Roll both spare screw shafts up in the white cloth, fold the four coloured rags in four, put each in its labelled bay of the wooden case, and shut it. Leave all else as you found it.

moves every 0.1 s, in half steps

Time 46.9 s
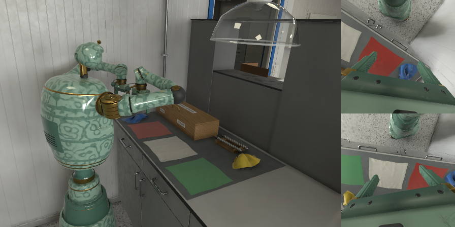C520 R460618585500600501423499564110e510578534 L419628644499600500424499565110e353570672

hold
B500497505
B501491516
B502482532
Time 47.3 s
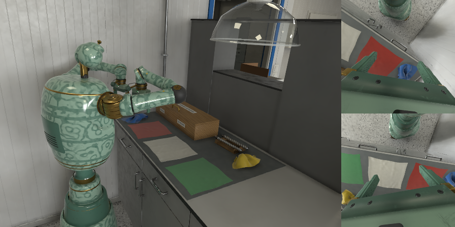C520 R460618586500600501422500562110e511578536 L418628644499600500422499563110e352570671

R502500498 L502500498 B504474546
B505468558
B505464565
B506461569
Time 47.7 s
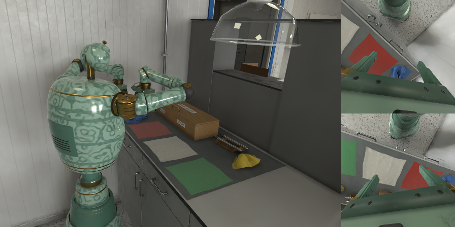C520 R465618592500600501411499547110e523578551 L413628642499600500412499547110e344570658

B506461570
B505465563
B504469554
B503476542
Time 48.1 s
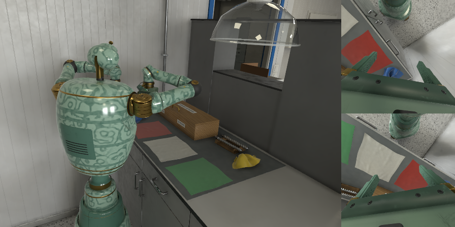C520 R469618600499600501405499530110e534578570 L409628639499600500405499531110e337570642

B502485527
hold
hold
hold
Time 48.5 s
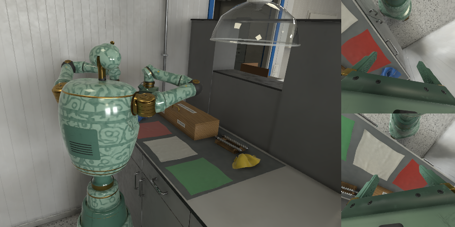C520 R469618601500600501404499527110e536578575 L408628639499600500404499528110e336570637

hold
hold
hold
hold
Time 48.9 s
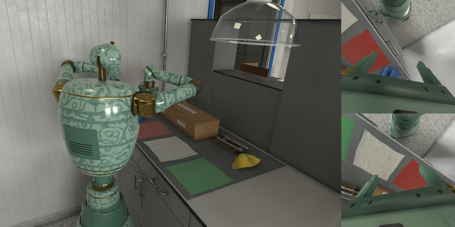C520 R470618601500600501404499527110e536578575 L408628639499600500404499528110e336570637

hold
hold
hold
R500506500 L500506500
R500520500e502506498 L500520500e502518504
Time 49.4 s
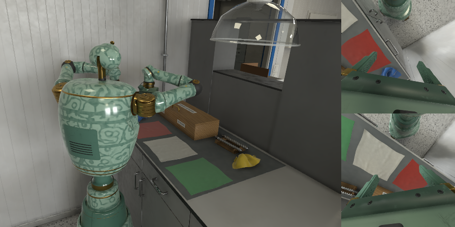C520 R469619601500600501404499527110e536579575 L408628639499600500404499528110e336570638

R500536500e504516500 L500536500e500532506
R500548502e504530504 L500550500e500544510
R500546502e504532504 L500546502e500542510
R500540498e504532504 L500540500e500540510
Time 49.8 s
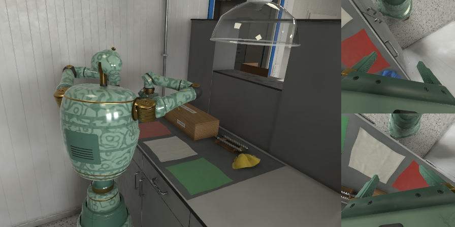C520 R470630602500600501404499527110e537584576 L408639639499600500404499528110e336578639

R500534496e504530506 L500534498e500536508
R500532498e502530508 L500532498e500534508
R500528498e502528508 L498528498e500532506
L498512498e498520504
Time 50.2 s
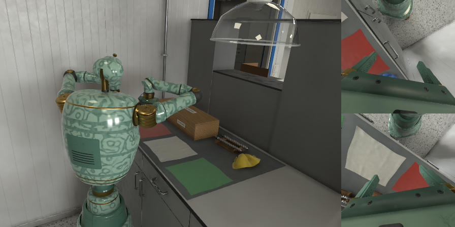C520 R470636601500600501404499527110e538590577 L408646639499600500404499528110e336586641

hold
R498498498
hold
hold
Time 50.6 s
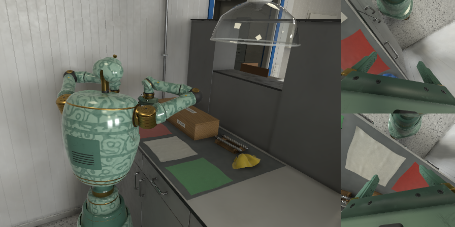C520 R469636601500600501404499527110e537591577 L408645639499600500404499528110e336587641

R512500498500506500500
R524498496500512500497
R538498494500520500500
R548498493502524500500
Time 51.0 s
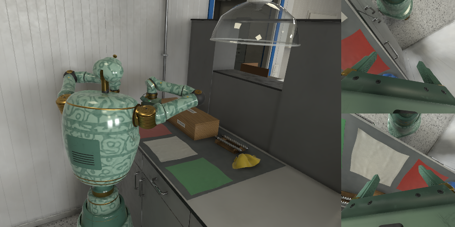C520 R476636600499600501407499538107e541592573 L408645639499600500404499528110e336587641

R554496493502528498500
R556496493500530498496
R558496493500530498500
R558498493500530498500
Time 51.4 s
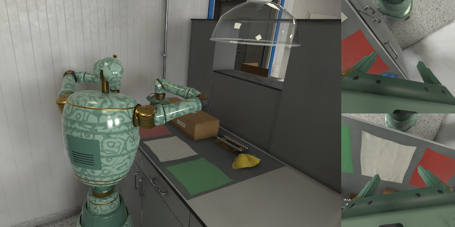C520 R488635599500600502418499557103e546594560 L408645639499600500404499528110e336587641

R558498495502530498500
R558498495502532498496
R558498493500530498500
R558498495500530498500
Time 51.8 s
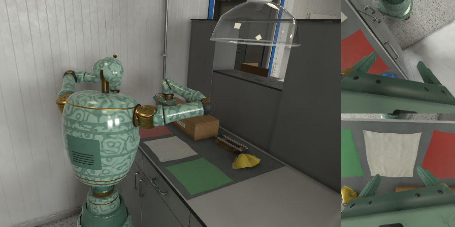C520 R501635598501600502433499574099e550597548 L408645639499600500404499528110e336587641

R556498497502530498500
R556498497502532498496
R558498495502532498500
R558500495500530498500
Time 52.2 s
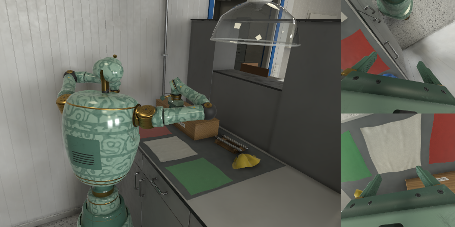C520 R512635598502600503450499587095e551600539 L408645639499600500404499528110e336587641

R556500497500530498500
R554498499500530498496
R554498499502532498500
R554500499502530498500
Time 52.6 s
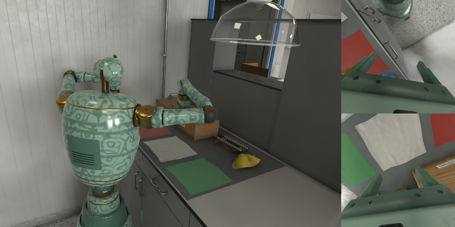C520 R526635597503600503474498597091e551602533 L408645639499600500404499528110e336587641

R554500497502530498500
R554500499502530498496
R556500501502532498500
R554500501504530498500
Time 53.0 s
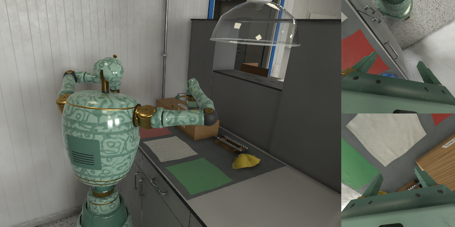C520 R538635597504600503497497600087e551604529 L408645639499600500404499528110e336587641

R554500501506530498500
R554500499504530498496
R554502501504530498500
R552502501504530498500
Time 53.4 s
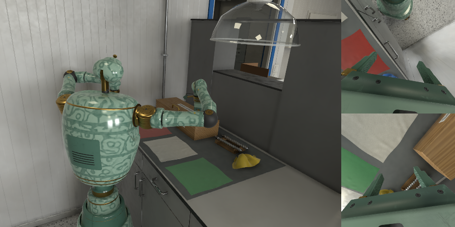C520 R550635598506600505519494598083e551605527 L408645639499600500404499528110e336587641

R552502501504530498500
R552502501504530498496
R554504503506532498500
R554504503506532496500
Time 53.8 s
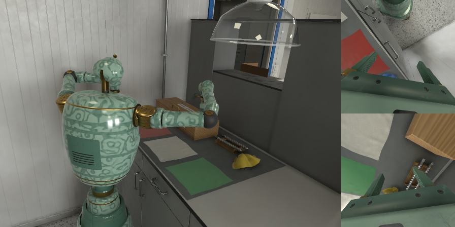C520 R560636598507599507539491592079e551606526 L408645639499600500404499528110e336587641

R552504501504530498500
R550504503504530498496
R550504503504530498500
R552504503504530498500
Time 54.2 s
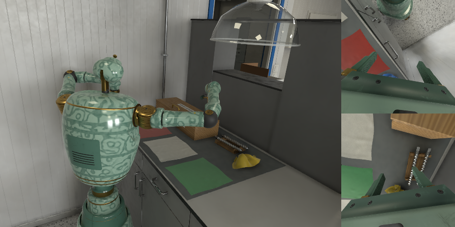C520 R572637599510599508561488578075e551606527 L408645639499600500404499528110e336587641

R552506503506530498500
R552506505506530498497
R552504505504530498500
R550504505504530498500
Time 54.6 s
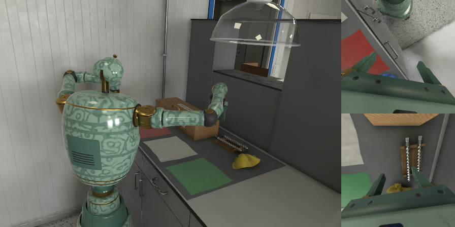C520 R584639600512599508577485562072e552606530 L408645639499600500404499528110e336587641

R544504504504526496500
R536504504504522498500
R526502502504516498500
R516500502502512498500
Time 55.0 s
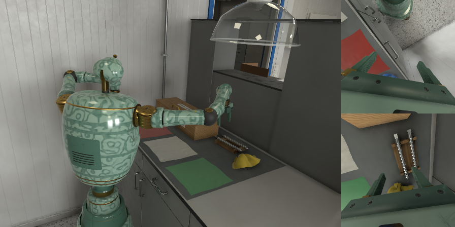C520 R591640601514599509585483550072e552605533 L408645639499600500404499528110e336587641

R508500500
R502500500
hold
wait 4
R498496498
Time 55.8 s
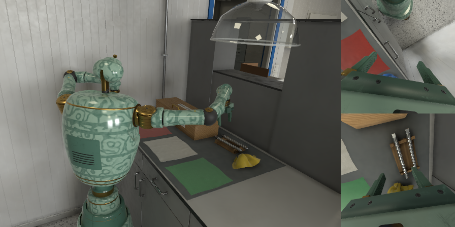C520 R592640601515598508586483548072e552605534 L408645639499600500404499528110e336587641

hold
R500498500
R500500500
R502502500500500500493
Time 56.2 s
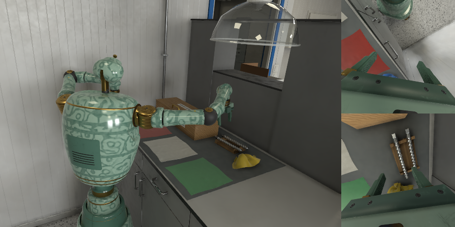C520 R592639601515598508586483548072e552605534 L408645639499600500404499528110e336587641

R510514502498498502500e500494508
R520530506496496506491e500494520
R532548510496494508500e502500536
R536564512494492510490e501506550
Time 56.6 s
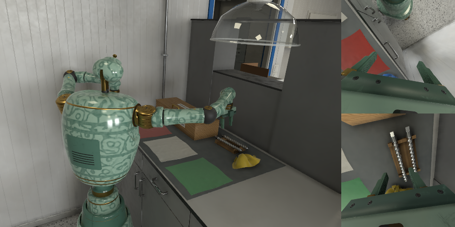C520 R597648602510599506585488551046e552605538 L408645639499600500404499528110e336587641

R532574510492492512500
R522580508492492512500
R512576504494494510500
R506566502498498506500
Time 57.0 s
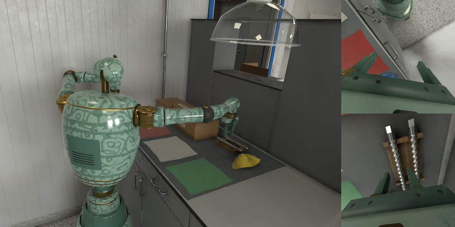C520 R601664604501600501583499556046e551608550 L408645639499600500404499528110e336587641

R504550500500500502500
R500532500500500502500
R500516498
hold
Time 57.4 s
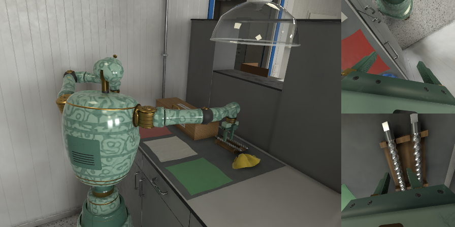C520 R601671604499600500583500556046e550611553 L408645639499600500404499528110e336587641

hold
hold
R498504500
R498512500
R500520500498500498500
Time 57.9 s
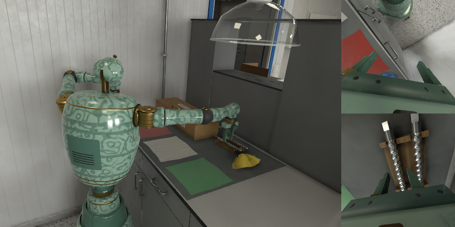C520 R601672604500600500583500556046e550612553 L408645639499600500404499528110e336587641

R500526500
R498526500
R500522500
R500516500
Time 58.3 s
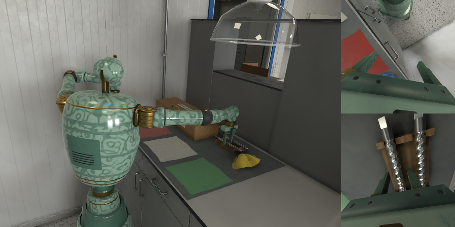C520 R601678604500600500583500556046e550614554 L408645639499600500404499528110e336587641

R498510500
R498504498
R500502498
hold
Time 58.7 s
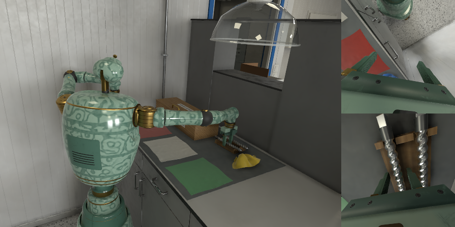C520 R601679604500600500583500556046e550615554 L408645639499600500404499528110e336587641

hold
R500498500500500500477
hold
hold
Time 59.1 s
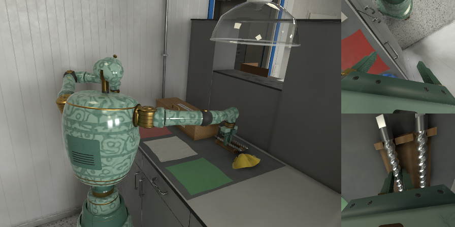C520 R601679604500600500583500556023e550615554 L408645639499600500404499528110e336587641

hold
R498498498500500500477
hold
hold
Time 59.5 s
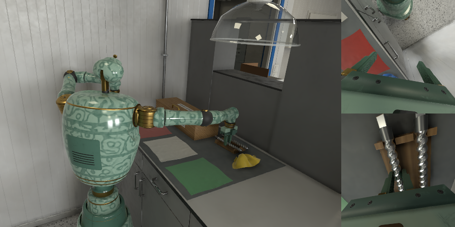C520 R601679604500600500583500556022e550615554 L408645639499600500404499528110e336587641

hold
R500492498
R500484498
R500474498
R498468500
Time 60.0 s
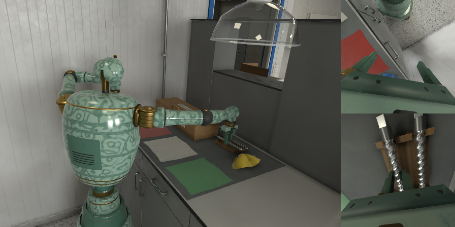C520 R602677604500600500583500556022e550614553 L408645639499600500404499528110e336587641

R498464500
R498466500
R500474498
R500484498500502500500
